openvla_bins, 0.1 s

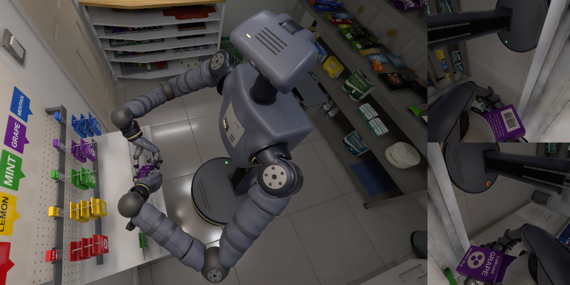R -268 107 767, -8 99 6, 76 2 64, 48, tips 15 14 124, 24 76 125, 6 76 125, -10 40 64, -21 39 57. L -280 137 782, -59 -33 74, -78 -3 -63, 48, tips 16 -13 124, 24 -77 125, 6 -76 125, -10 -43 56, -22 -42 51. Base. Camera 948, 9 -47 -88

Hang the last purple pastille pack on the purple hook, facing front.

128 128 127 128 128 128 87 129 129 129 127 126 129 128 127 128 128 128 127 128 128 128 128 128 128 128 128 128 136 128 129 128 128 127 128 128 127 128 128 128 128 128 128 128 128 128 128
